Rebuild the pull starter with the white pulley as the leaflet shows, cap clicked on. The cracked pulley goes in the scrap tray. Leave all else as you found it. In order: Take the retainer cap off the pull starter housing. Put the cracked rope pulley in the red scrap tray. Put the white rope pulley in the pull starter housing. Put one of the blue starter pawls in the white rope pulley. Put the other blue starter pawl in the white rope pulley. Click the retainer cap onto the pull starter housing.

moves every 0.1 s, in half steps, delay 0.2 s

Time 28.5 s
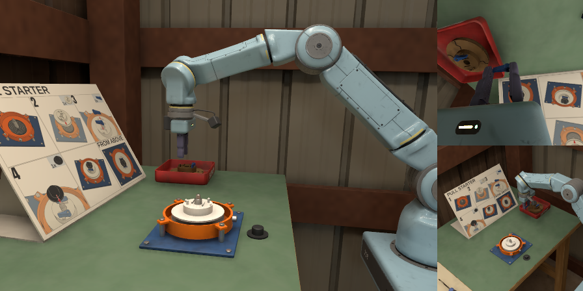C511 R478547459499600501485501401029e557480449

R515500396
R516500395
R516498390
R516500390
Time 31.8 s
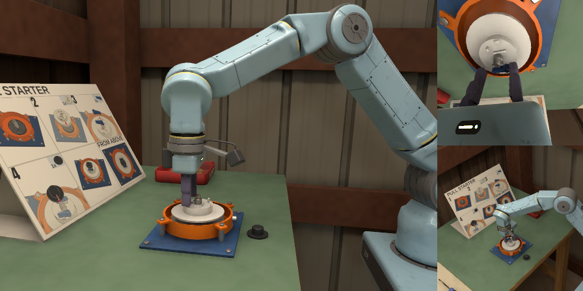C511 R487554397500600501487501401042e559476421

R495474573
R495484599
R496494608500502500500
R494498612
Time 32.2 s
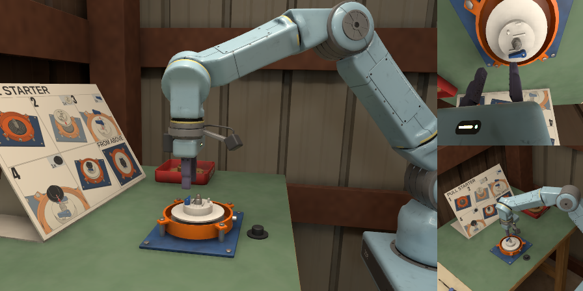C511 R486549407500600501487501401042e561474425

R493500614
R494502612500502500500
R493500609
R493500609
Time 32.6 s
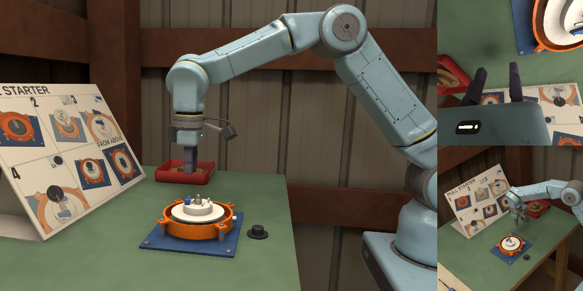C511 R485549434500600501486501401042e562473438

R494500612
R494500612500502500500
R494502612
R495502610
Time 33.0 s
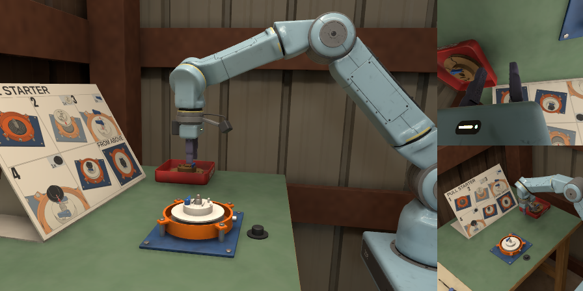C511 R484549455500600501486501401042e562475445

R495504610
R495518588499502502500
R497532561
R498530532
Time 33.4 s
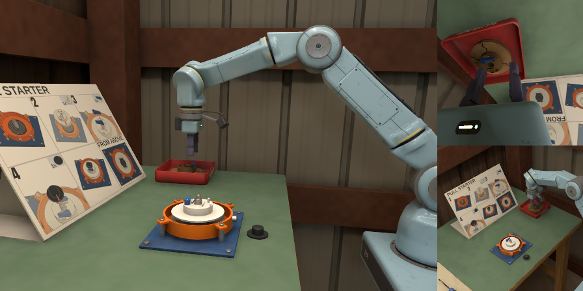C511 R483550479500600501485501401042e559480456

R500518511
R500508500
hold
hold
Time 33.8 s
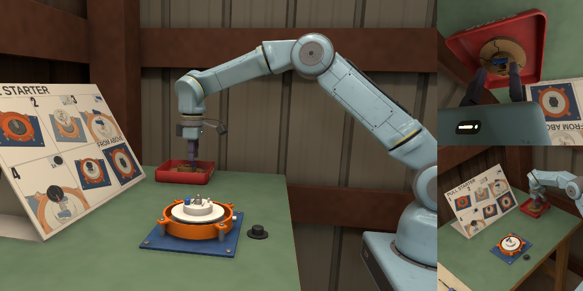C511 R483555485500600501484500401042e558483461

hold
hold
hold
R499500497
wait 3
R502512501500498500500
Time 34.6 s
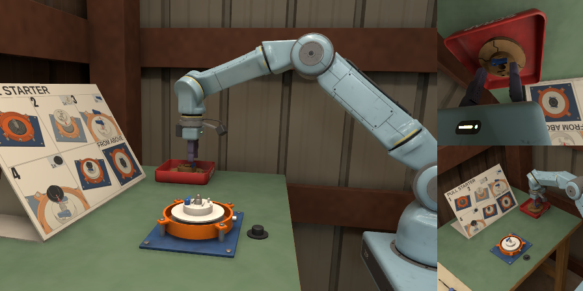C511 R483555485499600501484501401042e557483461

R501522503500496500500
R500524504
R502518505
hold
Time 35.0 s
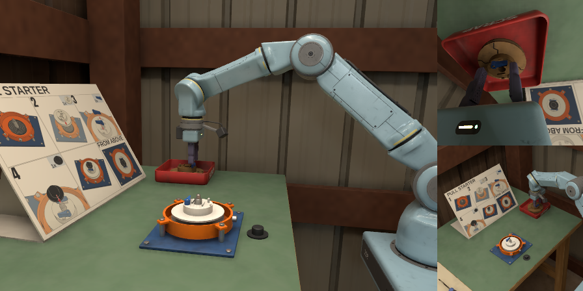C511 R483557485500600501486501401042e557484461

hold
R500500500
R500500500500500500460
R500500500500500500460
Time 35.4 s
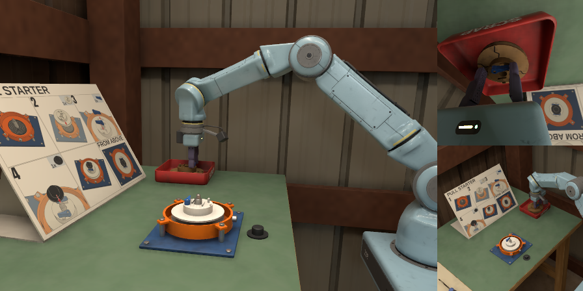C511 R483560485500600501486501401042e557485462

R500500500500500500460
hold
hold
hold
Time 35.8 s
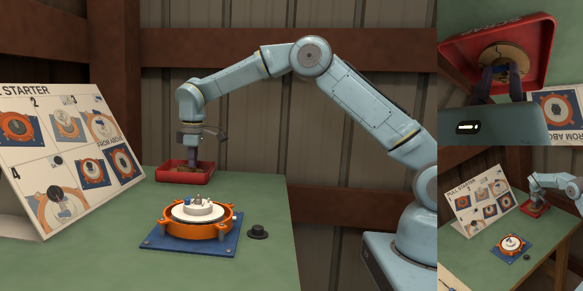C511 R483560485499600501486501401029e557485462

hold
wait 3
R500490500
R500476500
R500456494
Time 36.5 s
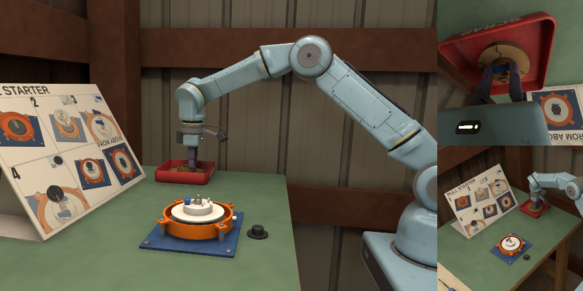C511 R483560485500600501486500401029e557485462

R502444479
R508452447
R513468415
R515486396501500498500
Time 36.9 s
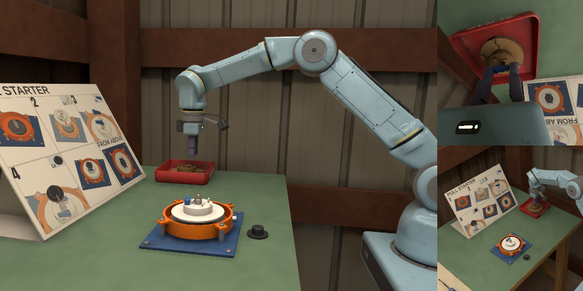C511 R484549480499600501486500401029e560480458

R515496392e520472456
R515500392
R516500390
R516500390
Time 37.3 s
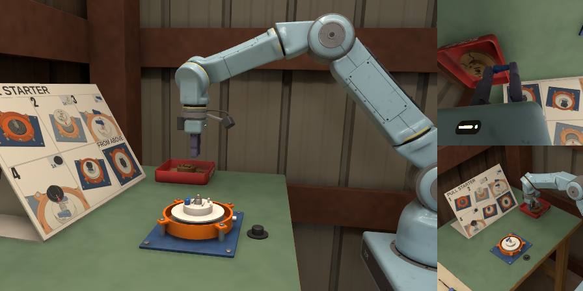C511 R487547457500600501486501401029e564473448

R516500395
R516500395
R517500393
R516500395
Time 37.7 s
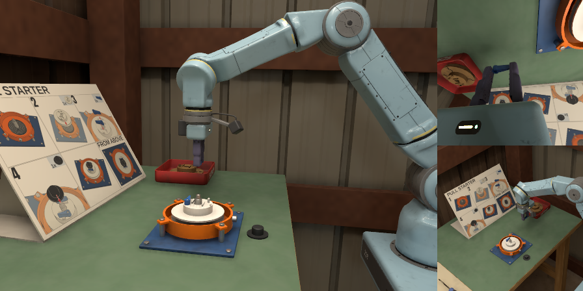C511 R490547434500600501486501401029e567470437

R516500395
R514500394
R516500395
R514506411
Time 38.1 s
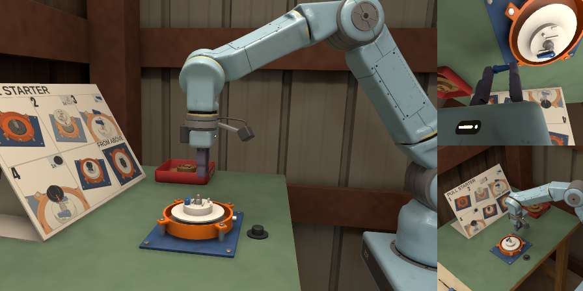C511 R493547413499600501486501401029e568469430

R511510429
R506512459
R503512488
R499508502
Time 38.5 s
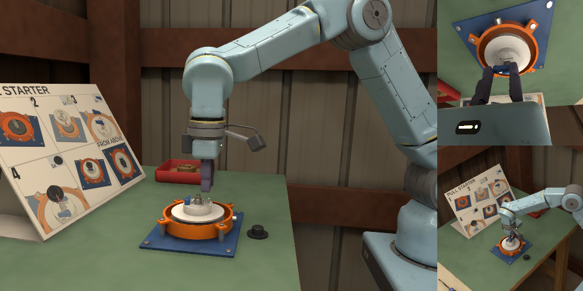C511 R496549395499600501486501401029e567469421

hold
hold
hold
R500508500500504500500
R497518501500508500500
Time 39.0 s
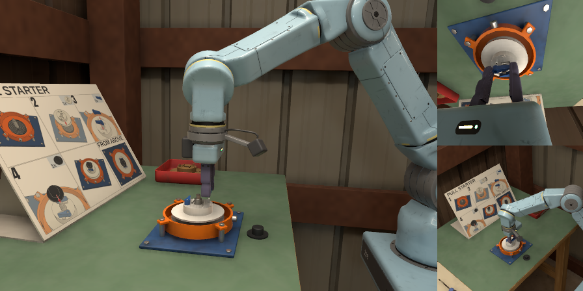C511 R496550395500600501486501401029e567470421

R497520501500508500500
R500514500
R500512500
R500514500
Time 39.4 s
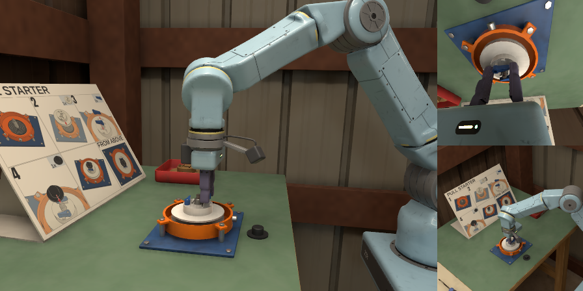C511 R496553395499600501481501402029e566470421

hold
R500502500
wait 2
R500502500500500500513
hold
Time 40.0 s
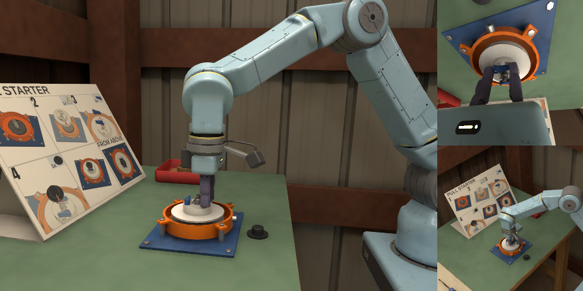C511 R496555395499600501481501402029e565471421

hold
hold
hold
hold
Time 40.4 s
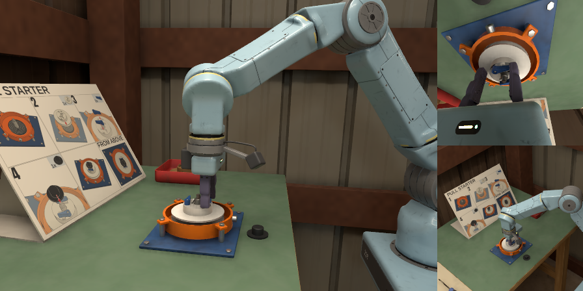C511 R496555395499600501481501402042e565471421

R499488497
R504476495500500500494
R529470492500498500500
R556472490
R574482487500498500500
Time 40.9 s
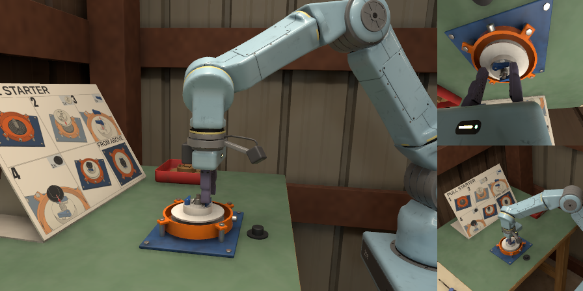C511 R497552395499600501481501402036e566470420

R581498485
R578522488501498498500
R564542491
R536552495500498500500
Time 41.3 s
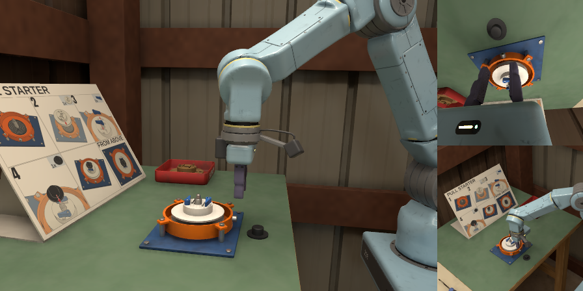C511 R515551392499600501483501401036e580462420

R516550498500498500500
R502536501
R500522500
R500508500
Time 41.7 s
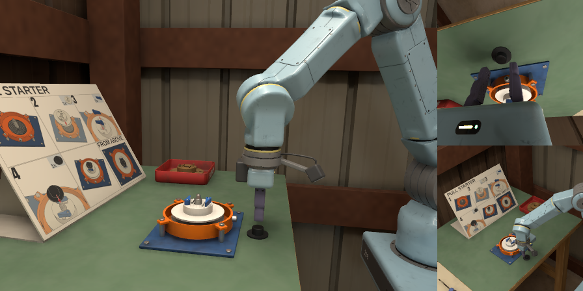C511 R520561391500600501484501401036e580462420

hold
hold
hold
R498512506
R498524510
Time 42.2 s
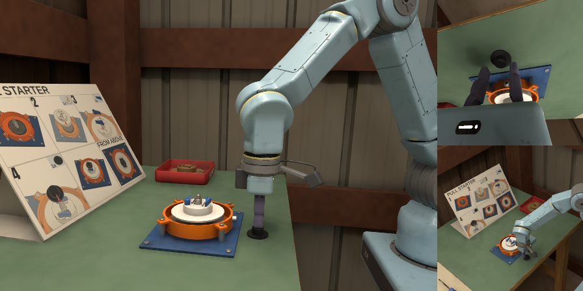C511 R520562391500600501484501401036e578463419

R500526511
R501520507
R501512503
hold
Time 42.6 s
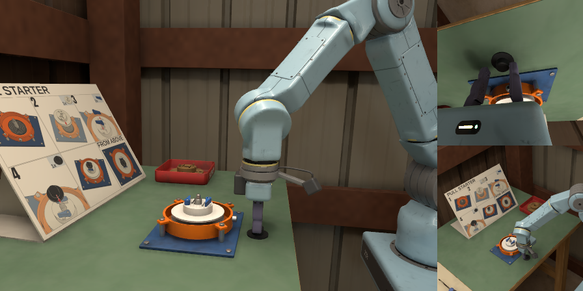C511 R519566393500600501484501401036e576464419

R500500500
R500500500500500500464
hold
hold
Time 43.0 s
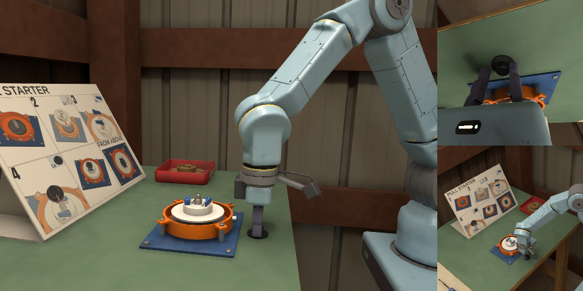C511 R519568393500600501484501401036e575464419

hold
hold
hold
hold
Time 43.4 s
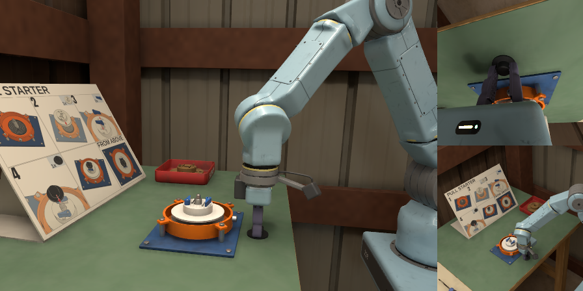C511 R520568393500600501484501401020e575465419

hold
R500474500
R500444500
R497420501
R488412502
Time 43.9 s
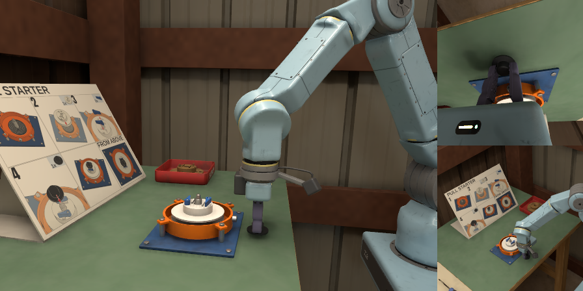C511 R520562393500600501484501401020e578463420

R461424506
R429450510
R406478514e437532507
R402496515
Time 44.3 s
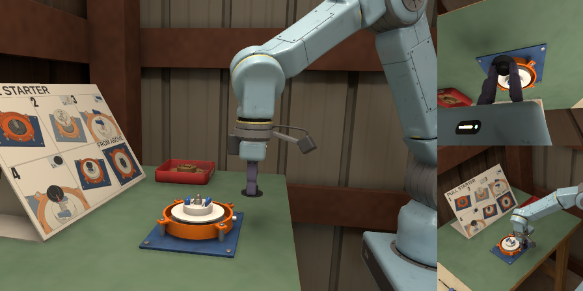C511 R514547394500600501484501401020e582461421

R412508515
R431514511
R463514507
R488514502
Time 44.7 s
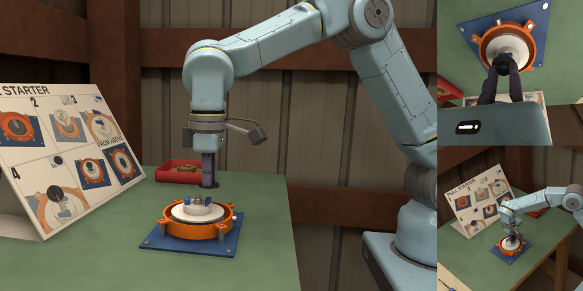C511 R493546397500600501484501401020e566470422

hold
R500502500
hold
hold
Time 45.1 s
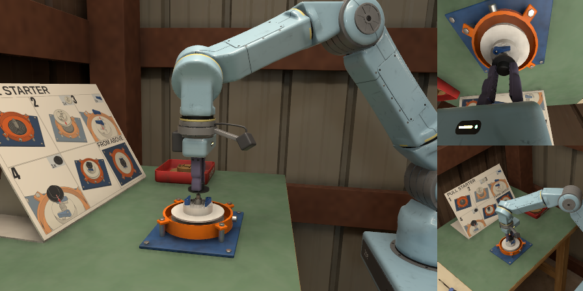C511 R492548397500600501484501401020e564471422

R500508500
R498514499
R498516499
R500514500
R502514501
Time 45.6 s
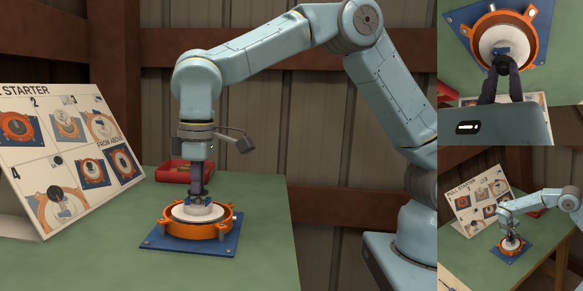C511 R491550397500600501484501401020e563472422

R500518500
R500514500
R498516499
hold
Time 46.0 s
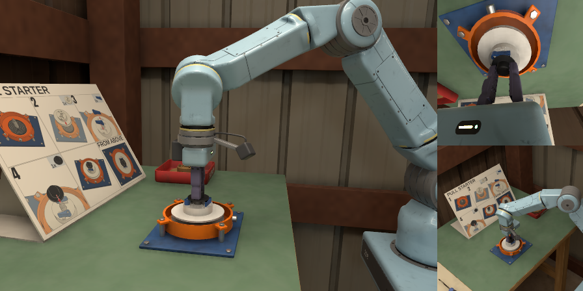C511 R492552397500600501484501401020e563472422

hold
R500506500
R500496500
R500494500
hold
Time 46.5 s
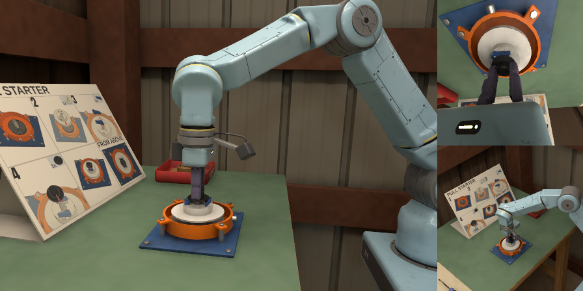C511 R492552397500600501484501401020e563472422

hold
R500494500500500500515
hold
hold
hold
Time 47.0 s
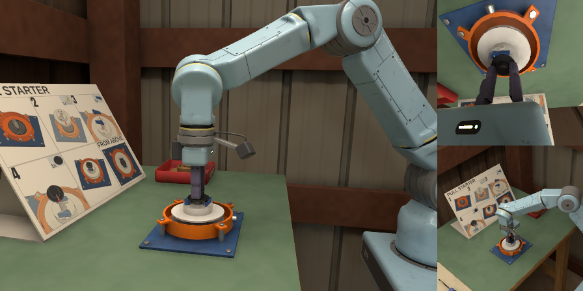C511 R492551397500600501484501401034e563472422

R498490499
R499472497
R505452493
R513436494
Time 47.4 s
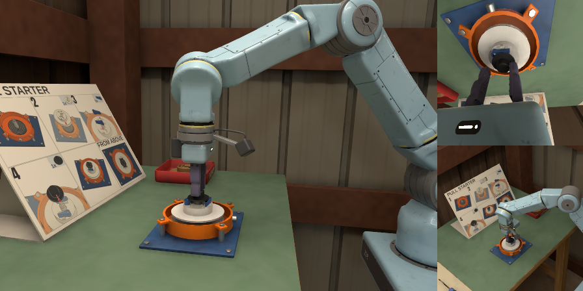C511 R491548397500600501484501401036e564472422

R533430494
R555434492
R562448490
R551464492
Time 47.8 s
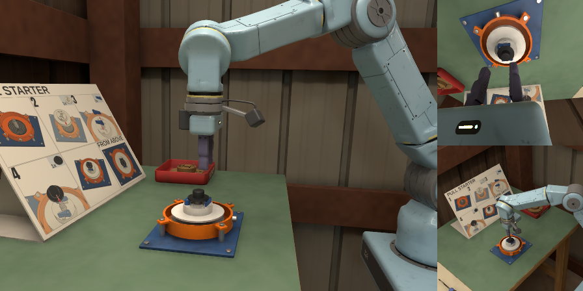C511 R497536396500600501484501401036e569468421

R533478494
R516490498
hold
hold
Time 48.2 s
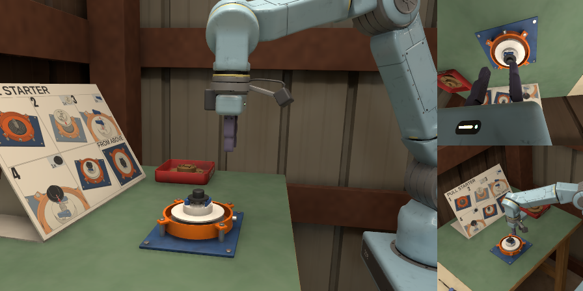C511 R506529394500600501484501401036e580461422

hold
hold
hold
hold
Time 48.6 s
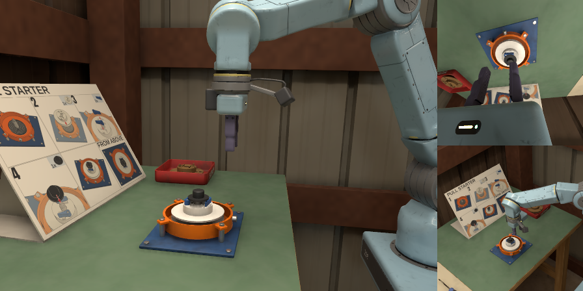C511 R506529394500600501484501401036e580461422

hold
hold
hold
hold
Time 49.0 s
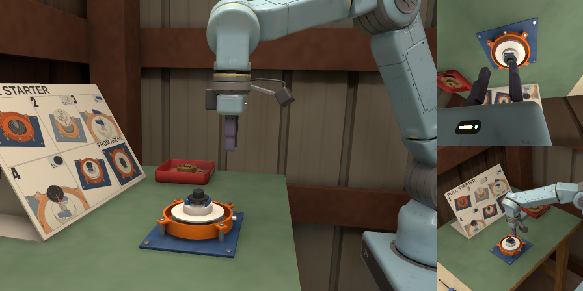C511 R506529394500600501484501401036e580461422

done
